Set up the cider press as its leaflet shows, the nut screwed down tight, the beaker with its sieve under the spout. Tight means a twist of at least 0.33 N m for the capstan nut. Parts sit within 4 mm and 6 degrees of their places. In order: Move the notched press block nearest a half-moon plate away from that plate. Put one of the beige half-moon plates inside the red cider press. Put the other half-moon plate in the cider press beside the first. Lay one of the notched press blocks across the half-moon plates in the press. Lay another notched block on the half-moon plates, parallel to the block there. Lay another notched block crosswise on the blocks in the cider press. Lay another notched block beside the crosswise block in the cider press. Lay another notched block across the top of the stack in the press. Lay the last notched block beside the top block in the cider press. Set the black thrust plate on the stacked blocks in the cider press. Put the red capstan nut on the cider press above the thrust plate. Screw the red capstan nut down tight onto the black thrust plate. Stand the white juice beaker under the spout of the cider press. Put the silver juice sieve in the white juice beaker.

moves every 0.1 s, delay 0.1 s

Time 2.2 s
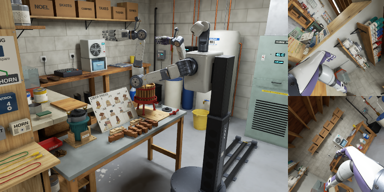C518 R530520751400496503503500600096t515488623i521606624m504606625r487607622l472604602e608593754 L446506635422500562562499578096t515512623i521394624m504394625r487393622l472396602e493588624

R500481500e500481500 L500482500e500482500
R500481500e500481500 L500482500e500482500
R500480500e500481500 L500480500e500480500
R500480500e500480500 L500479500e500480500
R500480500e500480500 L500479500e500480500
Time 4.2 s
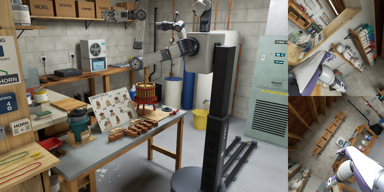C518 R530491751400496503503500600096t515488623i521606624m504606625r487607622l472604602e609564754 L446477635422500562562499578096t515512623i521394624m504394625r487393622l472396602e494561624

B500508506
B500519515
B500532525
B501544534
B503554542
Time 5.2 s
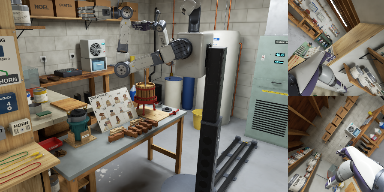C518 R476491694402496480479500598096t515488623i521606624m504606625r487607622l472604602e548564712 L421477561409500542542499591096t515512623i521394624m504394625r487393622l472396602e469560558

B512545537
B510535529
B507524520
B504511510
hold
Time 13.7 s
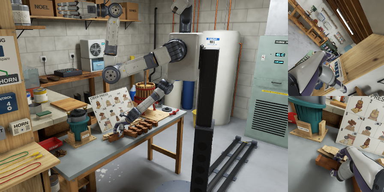C518 R455689605473593475432500574033t515524624i524571625m506571625r490540566l479539559e545608645 L413477528405500532532499595096t515512623i521394624m504394625r487393622l472396602e462560533

Rt500503500
Rt500504500i500495500m500495500
Rt499504500i500493500m500495500
Rt500499500i500498499m500498500
Rt500508498i499495498m500497498r500500498l501500499
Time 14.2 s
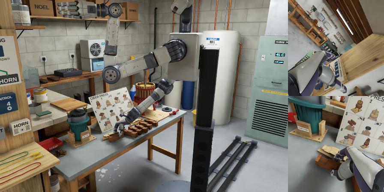C518 R455689605473593475432500574026t515525625i524565626m506566626r490540567l478539560e545608645 L413477528405500532532499595096t515512623i521394624m504394625r487393622l472396602e462560533

Rt502518495i499492497m500493497r500500497l501500497
Rt502525492i499489497m499490496r500500497
Rr500500497l501500497
Ri498488497m499489496r500500497
Rr500500497l500500498
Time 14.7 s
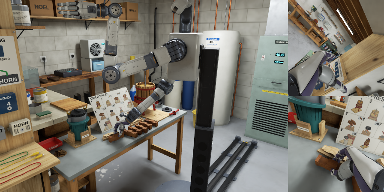C518 R455689605473593475432500574023t515528624i524565625m506566625r490540562l479539556e545608645 L413477528405500532532499595096t515512623i521394624m504394625r487393622l472396602e462560533

Rr500500497l500500498
hold
R500497496t503523492r500501497l500501498
R500491488e497499499
R501486480e494497497
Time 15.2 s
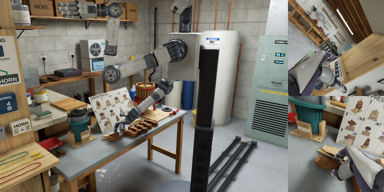C518 R455687603473593475433500574023t515528624i524565626m506566625r490541558l479540553e544607644 L413477528405500532532499595096t515512623i521394624m504394625r487393622l472396602e462560533

R501484475i498487496r500501498l500501498e489494496
R501491478e486493496
R501503488e486493496
R501510498i499487496r499502499l500501499e490495497
R500506501e495498498
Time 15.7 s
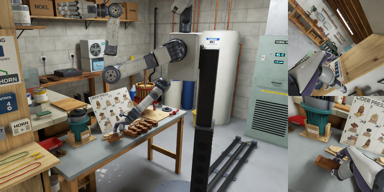C518 R456685595473593475433500574023t515528624i523565626m506566625r490542556l478541551e539605642 L413477527405500532532499595096t515512623i521394624m504394625r487393622l472396602e462560533

Re498500500
hold
R500500500
R500501500
R500503500
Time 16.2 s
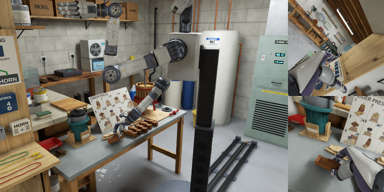C518 R456686595473593475432500574023t515528624i524565626m506566625r490543556l478542550e538604642 L413477527405500532532499595096t515512623i521394624m504394625r487393622l472396602e462560533

R500504500
R500504500
R500504500
R500505500
R500505500
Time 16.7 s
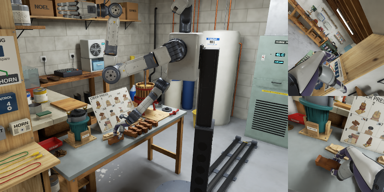C518 R456688595473593475432501574023t515528624i524565626m506566625r490543556l478542550e538604640 L413477528405500532532499595096t515512623i521394624m504394625r487393622l472396602e462560533

R500504500
R500500500
hold
hold
hold
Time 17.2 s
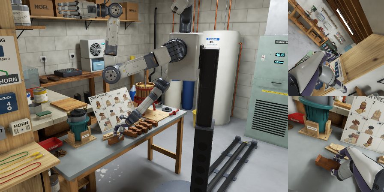C518 R456689595473593475432500574023t515528624i524565626m506566625r490543556l478542550e538604640 L413477528405500532532499595096t515512623i521394624m504394625r487393622l472396602e462560533

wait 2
Rt502520494i498489497m500491497
Rt501508498i499495499m500496499
Rt500499500i500501500m500501500
Rt500497500i500503500m500503500
Rt500496500i500505500m500505500
Rt500494500i500507500m500506500r500498504l500498503
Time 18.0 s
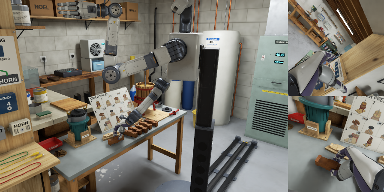C518 R456689595473593475432500574027t515525624i523567626m506567625r490543556l478542550e538604640 L413477528405500532532499595096t515512623i521394624m504394625r487393622l472396602e462560533

Rt500496500i500505500m500504500r500499504l500499503
Rr500498507l501498506
R500499500r500500504l501499503
R502491502r500500503
R505482505r500500502l500500502
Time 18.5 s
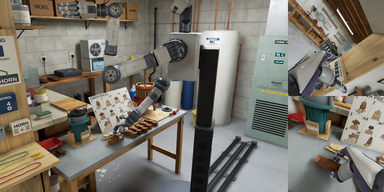C518 R456689595473593475432501574038t515521624i523573626m506573625r490541562l478540556e538604640 L413477528405500532532499595096t515512623i521394624m504394625r487393622l472396602e462560533

R503476511501501499500r500500502
R497475517502502498500r500500502
R485477526504504496500l501500502
R476482533505506494500r500499501e481487510
R474490534505506494500r500499501
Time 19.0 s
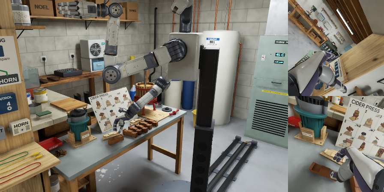C518 R455677603475594478435500576038t515520624i523573626m506573625r490541565l478539558e538604650 L414477528405500532532499595096t515512623i521394624m504394625r487393622l472396602e462560533

R478500528504504495500
R487510516502502497500
R495515506501501499500e492496491
R500512501e494497493
Re497499498
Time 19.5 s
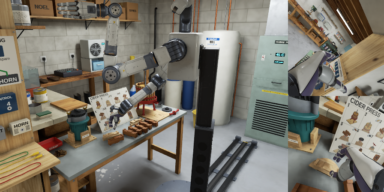C518 R446678615481597485440500580038t515520624i523573626m506573625r490540566l479539559e531599648 L413477528405500532532499595096t515512623i521394624m504394625r487393622l472396602e462560533

R500501500
hold
hold
R500507500e496498495
R499515501500501500500e492496490
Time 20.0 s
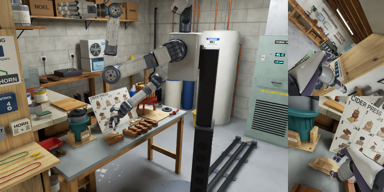C518 R445680615480597485440500580038t515520624i523573626m506573625r490540566l479539559e530599648 L413477528405500532532499595096t515512623i521394624m504394625r487393622l472396602e462560533

R499519501e493497486
R500520500e496499484
R500516500
R500510500
R500505500
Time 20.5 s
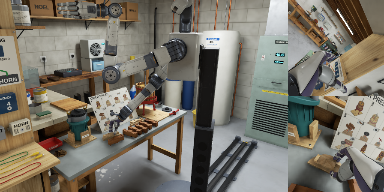C518 R445689615480597486441500581038t515520624i523573626m506573625r490540566l479539559e527597640 L413477527405500532532499595096t515512623i521394624m504394625r487393622l472396602e462560533

hold
Rm500501500
Rt500503500i500495499m500497500
Rt500504500i500494499m500495500
Rt500504500i500495500
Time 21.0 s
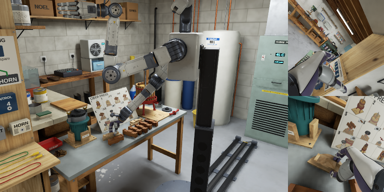C518 R445690615480597486441500581032t515523624i523569625m506570625r490540566l479539559e527597639 L413477528405500532532499595096t515512623i521394624m504394625r487393622l472396602e462560533

Rt500504500i500496500m500495500
Ri500496500m500495500
Rt500503500i500496500m500495500
Rt500501500i500499500m500499500
Rt501511497i499496498m500496498r500500498l500500499
Rt502520494i499492497m500492496r500500497l500500497
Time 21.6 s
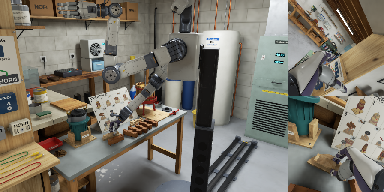C518 R445690615480597486441500581025t515526624i523565625m506566625r490540566l479539559e527597639 L413477528405500532532499595096t515512623i521394624m504394625r487393622l472396602e462560533

Rt502523493i499490497m499490496r500500497
Ri499490497r500500497l501501497
Rt502521494r500500497
Rt501515496i499492498m500493497r500500497l501501498
Rr500500497l500500498
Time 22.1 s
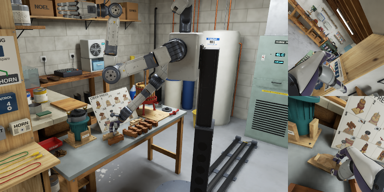C518 R445690615480597486441500581023t515527624i524565625m506565625r490540561l479540555e527597639 L413477527405500532532499595096t515512623i521394624m504394625r487393622l472396602e462560533

Rl500500498
Rr500501497l500500498
R500489500
R501474501500501500500l500501498
R507459503500506500500t501516496m500492498r500501499
R517450507500511500500t502519494i499490497m500491497
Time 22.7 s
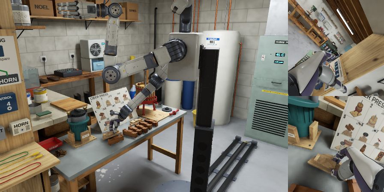C518 R446683615480597486442500582023t515527624i524565625m506565625r490541557l478541551e529598648 L413477527405500532532499595096t515512623i521394624m504394625r487393622l472396602e462560533

R529450512500515500500t502521493i499489497m499490496r500501499e514502536
R539455518500518500500t502522493m499489496r499501499e518503534
R545462523500520499500i498489497r499501499e522505529
R547467526500522499500e525507525
R548470529500523500500e526506521
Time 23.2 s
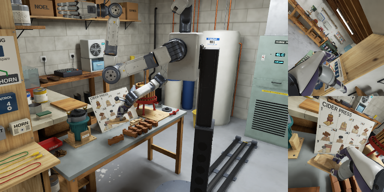C518 R464659625477597493470500595023t515528624i524565625m506565625r490542556l478542551e539600666 L413477527405500532532499595096t515512623i521394624m504394625r487393622l472396602e462561533

R546473530500523500500e526505519
R534481524500518499500
R520489515501512499500
R511494509501507499500
R507494503499505500500e515510492
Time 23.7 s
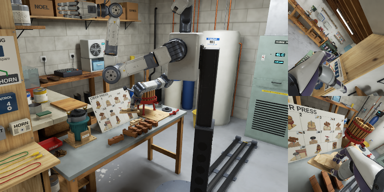C518 R481648637476597500500500600023t515528624i523565625m506565625r490542556l478542551e548602672 L414477528405500532532499595096t515512623i521394624m504394625r487393622l472396602e462560533

R506493502499504501500e539529462
R512494509501506500500e547531453
R516496514502507499500e533517471
R512495511501506500500e519507485
R511493511500507501500e520508479
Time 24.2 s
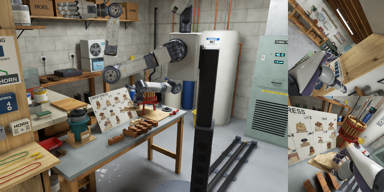C518 R486645641477597502510500600023t515528624i523565625m506565625r490542556l478542551e564611659 L414477527405500532532499595096t515512623i521394624m504394625r487393622l472396602e462560533

R521486521500513501500e533512459
R534478532501520500500e539510445
R542475540501523500500e533505445
R541475542501522500500e521500455
R538475545501521499500e510498464
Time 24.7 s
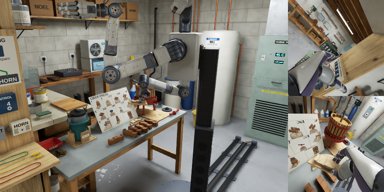C518 R499636655477597508536501593023t515527624i523565625m506565625r490542556l478542551e579615639 L413477527405500532532499595096t515512623i521394624m504394625r487393622l472396602e462560533

R534475546501519499500e500498474
R532474548501516500500e495499485
R532473549501512500500e492500497
R530473550e493501510
R527473551501502500500e494502521
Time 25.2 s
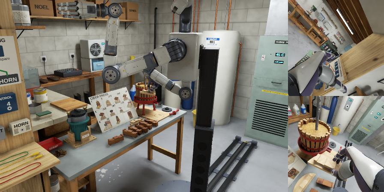C518 R518623680482597514563500578023t515528624i523565625m506565625r490542556l478542551e580615627 L413477528405500532532499595096t515512623i521394624m504394625r487393622l472396602e462560533

R525473553e491502528
R522474554e488501532
R519475555e485499536
R516474556e483497541
R512476556e483494545
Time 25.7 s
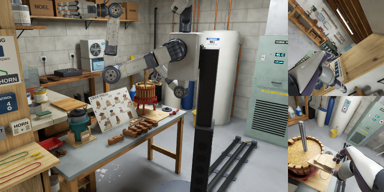C518 R532608712482597515564500577023t515528624i523565625m506565625r490542556l478542551e572615647 L413477528405500532532499595096t515512623i521394624m504394625r487393622l472396602e462560533

R508478558e484490549
R500482560e484487547
R491489557e483485541
R480502543e484488526
R471515526
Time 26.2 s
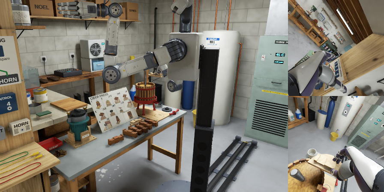C518 R532600742482597515564500577023t515528624i523565625m506565625r490542556l478542551e563608669 L413477528405500532532499595096t515512623i521394624m504394625r487393622l472396602e462560533

R464528506
R462536491
R471534486
R482526488
R492514494
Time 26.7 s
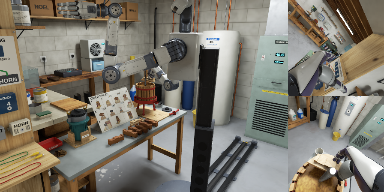C518 R516615743482597515564500576023t515528624i523565625m506565625r490542556l478542551e558609662 L413477527405500532532499595096t515512623i521394624m504394625r487393622l472396602e462560533

hold
hold
R500500499
hold
hold
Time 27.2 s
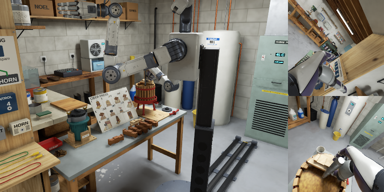C518 R515617742482597515564500577023t515528624i523565625m506565625r490542556l478542551e558609661 L413477528405500532532499595096t515512623i521394624m504394625r487393622l472396602e462560533

R500500500501500501500
R501502501503500502500
R502504500503500503500
R501504500
R500504500
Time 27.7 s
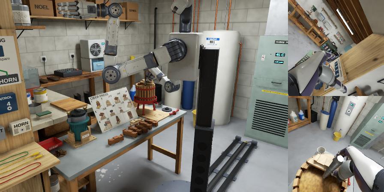C518 R515618742479596518564499577023t515528624i523565625m506565625r490542556l478542551e560610659 L413477528405500532532499595096t515512623i521394624m504394625r487393622l472396602e462560533

R500505500
R500505500
R500505500
R500505499
R500505499
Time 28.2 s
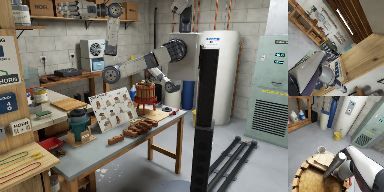C518 R515621742479596518564500577023t515528624i523565625m506565625r490542556l478542551e561611658 L413477528405500532532499595096t515512623i521394624m504394625r487393622l472396602e462560533

R500505500e504501501
R500505500
R500505500
R500505499
R500504500
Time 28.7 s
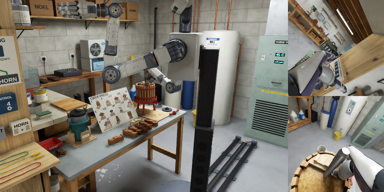C518 R515624742479596518564500577023t515528624i523565625m506565625r490542556l478542551e562611658 L413477528405500532532499595096t515512623i521394624m504394625r487393622l472396602e462560533

hold
R500499500
hold
hold
hold
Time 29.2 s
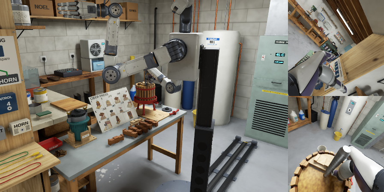C518 R515624742479596518564499577023t515527624i523565625m506565625r490542556l478542551e562611658 L413477528405500532532499595096t515512623i521394624m504394625r487393622l472396602e462560533

hold
hold
R501500500
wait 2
Rt501517495i499491497m500492497
Rt500506499i500497499m500497499
Rt500499500i500501500m500501500
Rt500497500i500503500m500503500
Rt500495500i500505500m500505500
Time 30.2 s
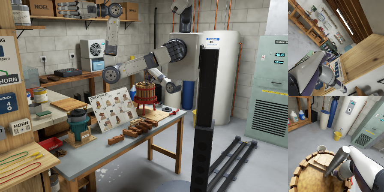C518 R515624742479596518564499577026t515526624i524566625m506566625r490542556l478542551e562611657 L413477528405500532532499595096t515512623i521394624m504394625r487393622l472396602e462560533

Rt500495500i500506500m500506500r500500503l500499504
Rt500497500i500504500m500504500r500499503l500499503
Rt500499500r500498507l501498506
Rr500499504l501499503
R501496499r500500504l500500503
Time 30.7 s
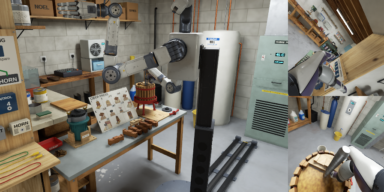C518 R515624742479596518564499577037t515521624i524572625m506572625r490541561l478539556e562611657 L413477528405500532532499595096t515512623i521394624m504394625r487393622l472396602e462560533

R502490498r500500502l500500502
R504481497r500500502
R505474492500498500500i500501500m500501500r500500502l501500501
R503473478500491500500l501500501
R500477462499484499500r500499501
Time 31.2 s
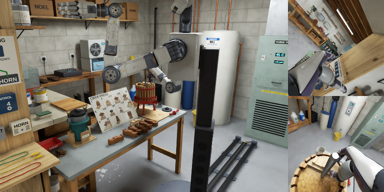C518 R517615739478596518562499578037t515521624i524573625m506573625r490541565l478539559e562611657 L413477528405500532532499595096t515512623i521394624m504394625r487393622l472396602e462560533

R496488448499478499500t500499500e524509478
R490501442500474499500e533509472
R485515442500470499500e547507480
R482524447499468500500e561500504
R480534452499467500500e565494520
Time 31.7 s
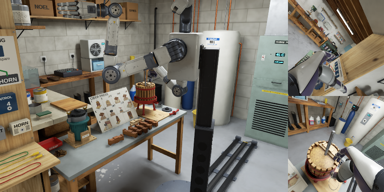C518 R513613714475596509527498596038t515520624i524573625m506573625r490540566l479539559e576615648 L413477527405500532532499595096t515512623i521394624m504394625r487393622l472396602e462560533

R479540457499467499500e552491515
R478546460498466499500e536493500
R476548464498467500500
R476552469499469500500
R477555475500471500500
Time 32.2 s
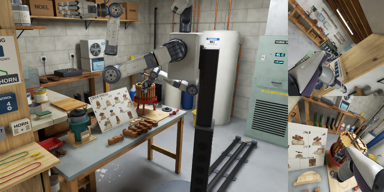C518 R501637688477597491462500592038t515520624i524573625m506573625r490540566l479539559e602611654 L413477527405500532532499595096t515512623i521394624m504394625r487393622l472396602e462560533

R480558481500474500500
R482560485500478500500
R485561490500487501500
R489557493
R494548495
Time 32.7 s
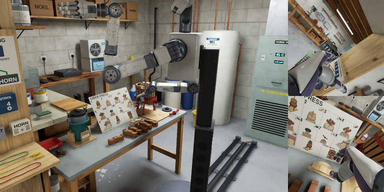C518 R492667679483597484431500573038t515520624i524573625m506573625r490540566l479539559e598611657 L413477528405500532532499595096t515512623i521394624m504394625r487393622l472396602e462560533

R497535498e490503497
R499519500e495501501
R500506502500500500500e498500500
hold
R500500500
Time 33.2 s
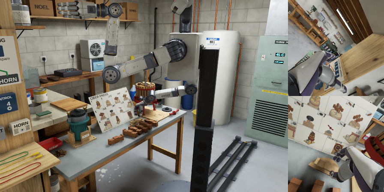C518 R490680679482597484431500573038t515520624i524573625m506573625r490540566l479539559e596612656 L413477528405500532532499595096t515512623i521394624m504394625r487393622l472396602e462560533

R500502500
R500508501
R500516502499500500500
R500520501
R500519500
